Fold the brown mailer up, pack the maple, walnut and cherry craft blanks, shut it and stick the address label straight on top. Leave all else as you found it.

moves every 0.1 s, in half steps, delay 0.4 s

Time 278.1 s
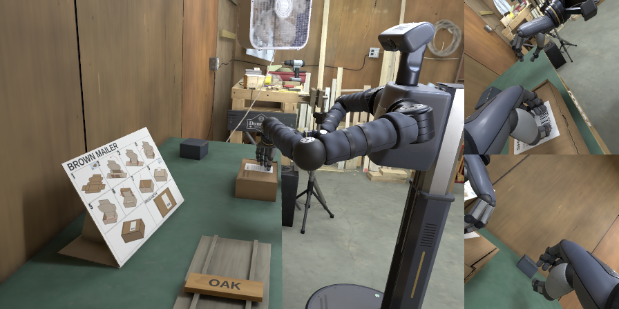C518 R553606637425564518435424502023t515528624i521566625m504565626r488566621l472568609e645564692 L543615587499600504495504400024t515471624i521432626m504432626r487432622l472431609e557568484

R494502500 L497524497
Lt501507501
hold
R496502501
Lt500507501
hold
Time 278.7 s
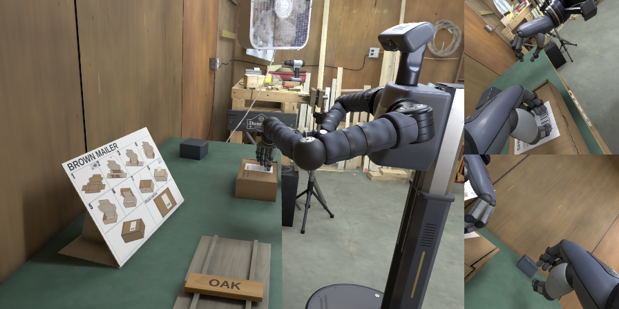C518 R552606637425564518436424502023t515528624i521566625m504565626r488566621l472568609e644564691 L543615587499600503495503400024t515472624i521433626m504433626r487432622l472431609e556568484

L499516496t500517501i500492500m500492500r500492500l500491500
L499502496t500528500i500483500m500489500r501489500l500484500
L499480496t501534499i500483500m500481499r500483500l500483500
L500452494t501528497m500487499l501490500
L500434484t500502500m500493500
L500434466t499490501m500499500e500462469
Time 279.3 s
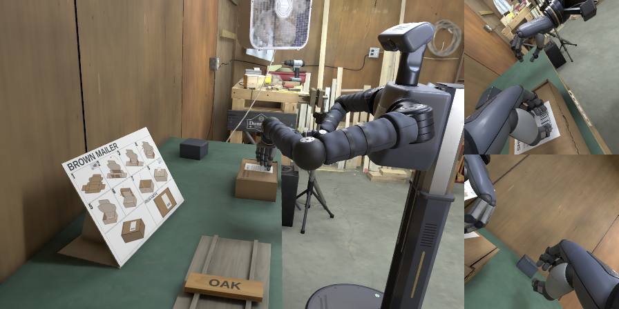C518 R552606637425564518435424502023t515528624i521566625m504565626r488566621l472568609e644564691 L543615587499600503495503400031t515475624i521429626m504429626r487428622l472426609e556568484

L500446442t499487501
L498466415
L498480399t500497500
L499486395l500499500
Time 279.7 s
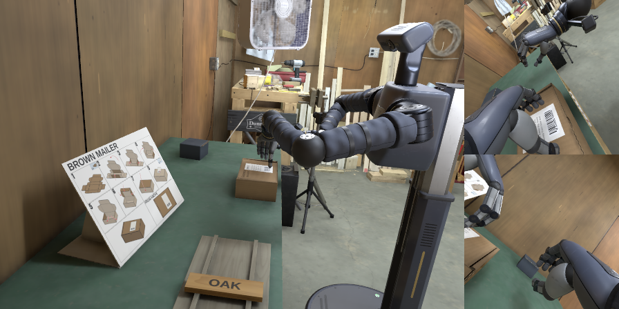C518 R552606637425564517435424502023t515528624i521566625m504565626r488566621l472568609e644564691 L543605585499600503495503400073t516503624i521415626m504414625r487414622l473412609e556562480

L498486396
L498488396499502498500e550486417
L499490403e549486429
L498488415e547488438
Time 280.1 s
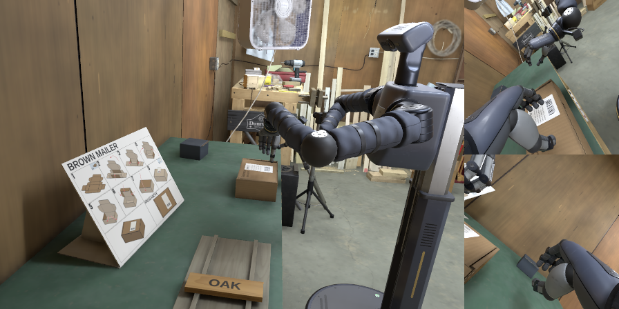C518 R552606637425564517435424502023t515528624i521566625m504565626r488566621l472568609e644564691 L542598566499600504496504400063t515492624i521415626m504415625r487414622l473412609e563559463

L499492440
L501496473
hold
hold
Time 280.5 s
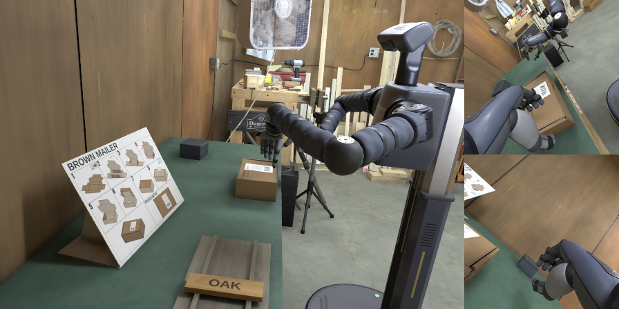C518 R552606637425564517435424502023t515528624i521566625m504565626r488566621l472568609e644564691 L542595545499600504495504400063t515492624i521415626m504415625r487414622l473411609e573557447

hold
hold
hold
hold
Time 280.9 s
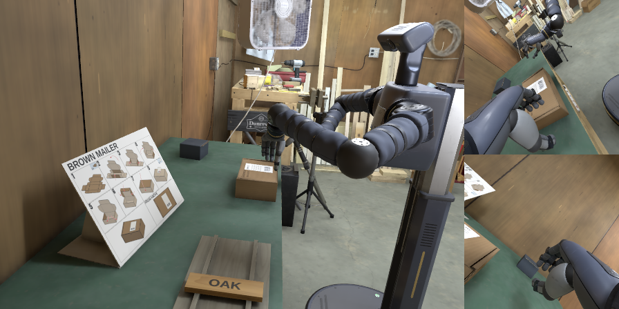C518 R552606637425564517435424502023t515528624i521566625m504565626r488566621l472568609e644564691 L542594539500600504495504400063t515492624i521415626m504415625r487414622l473411609e575556445

hold
hold
hold
hold
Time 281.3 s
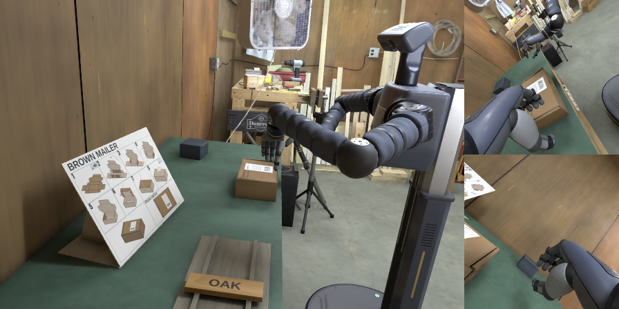C518 R552606637425564518435424502023t515528624i521566625m504565626r488566621l472568609e644564691 L542594539500600503495503400063t515492624i521415626m504415625r487414622l473411609e575556445

hold
hold
hold
hold
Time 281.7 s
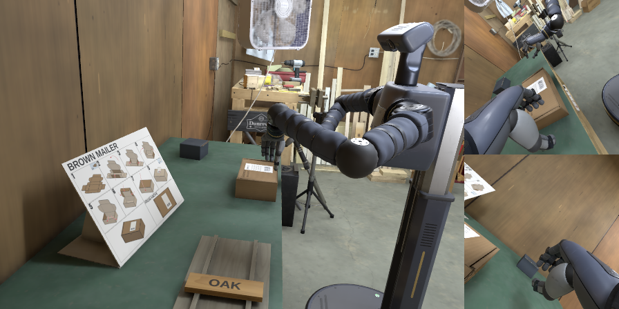C518 R552606637425564518435424502023t515528624i521566625m504565626r488566621l472568609e644564691 L542594539500600503495503400063t515492624i521415626m504415625r487414622l473411609e575556445

hold
hold
hold
hold
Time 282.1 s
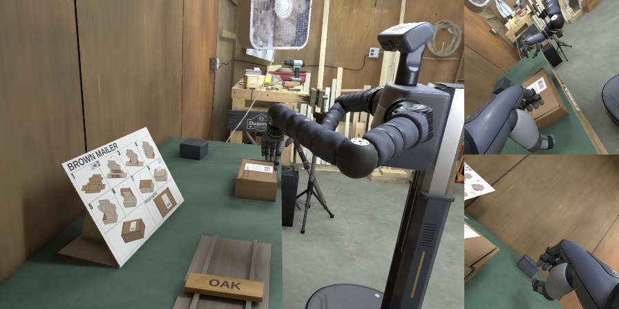C518 R552606637425564518435424502023t515528624i521566625m504565626r488566621l472568609e644564691 L542594539500600503495503400063t515492624i521415626m504415625r487414622l473411609e575556445

done
